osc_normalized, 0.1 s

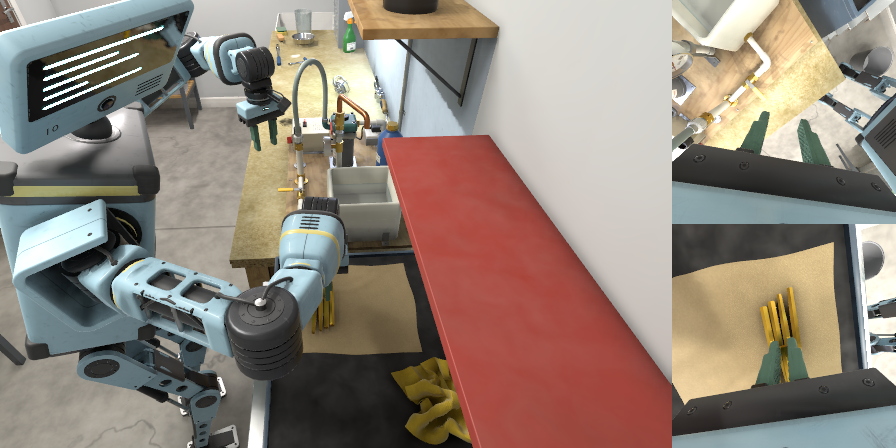R 411 -313 40, -9 -20 -98, -93 37 1, 11. L 429 98 210, 0 0 -100, -97 -25 0, 41. Base. Camera 201 -816 746, 32 67 -67, 90 -43 0

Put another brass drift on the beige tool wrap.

[-0.001, 0.000, -0.004, 0.000, 0.000, 0.000, 0.99, 0.000, 0.000, 0.000, 0.000, 0.000, 0.000, 0.26, 0.000, 0.000, 0.000]
